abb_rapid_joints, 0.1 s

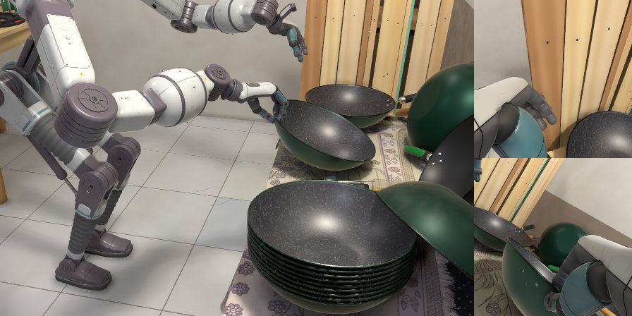R joints 79 44 -76 117 0 -44 64, 702 5 719, 40 24 -88, 76 46 47, 0, tips 23 54 151, 24 71 154, 7 70 152. L joints 54 54 -24 115 12 -100 124, 727 480 796, 51 -1 -86, -1 -100 0, 60, tips 21 -18 153, 30 -98 155, 5 -99 154. Torso joints 345. Base. Camera 923 -1478 1347, -20 87 -46, 97 23 2
T_ROB_R: MoveAbsJ [79.0,44.5,-76.1,117.3,-0.2,-43.6,64.5], vmax, fine, tool0;
T_ROB_R: g_MoveTo 0.0;
T_ROB_R: Set_thumb [23.4,53.7,151.4];
T_ROB_R: Set_index [24.4,70.5,153.7];
T_ROB_R: Set_middle [6.7,69.9,152.3];
T_ROB_L: MoveAbsJ [54.1,54.0,-24.3,114.8,12.2,-100.2,124.3], vmax, fine, tool0;
T_ROB_L: g_MoveTo 60.0;
T_ROB_L: Set_thumb [21.0,-17.8,153.3];
T_ROB_L: Set_index [29.6,-97.9,154.5];
T_ROB_L: Set_middle [5.4,-98.7,154.4];
Set_torso [344.5];
Set_base [0.0,0.0,0.0];

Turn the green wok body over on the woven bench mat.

T_ROB_R: MoveAbsJ [75.3,44.8,-74.9,116.7,-7.1,-40.9,67.7], vmax, fine, tool0;
T_ROB_R: Set_thumb [27.5,80.9,138.5];
T_ROB_R: Set_index [28.5,47.8,143.1];
T_ROB_R: Set_middle [7.0,62.7,148.8];
T_ROB_L: MoveAbsJ [54.2,54.0,-24.4,114.7,12.2,-100.2,124.3], vmax, fine, tool0;
T_ROB_L: Set_thumb [21.4,-17.9,153.2];
T_ROB_L: Set_index [29.6,-97.0,154.6];
T_ROB_L: Set_middle [5.4,-98.8,154.4];
Set_base [-0.2,0.0,0.0];
